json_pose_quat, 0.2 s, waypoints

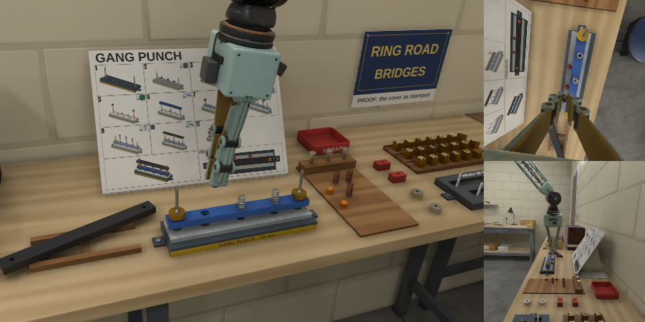R 820 413 120, 1 15 -99, -100 0 -1, 13. Camera 142 645 533, 81 -33 -48, -35 -94 6
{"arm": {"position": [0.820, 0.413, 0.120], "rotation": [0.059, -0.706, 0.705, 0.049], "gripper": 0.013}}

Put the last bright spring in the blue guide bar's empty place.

{"arm": {"position": [0.799, 0.436, 0.109], "rotation": [0.067, -0.707, 0.701, 0.068], "gripper": 0.000}}
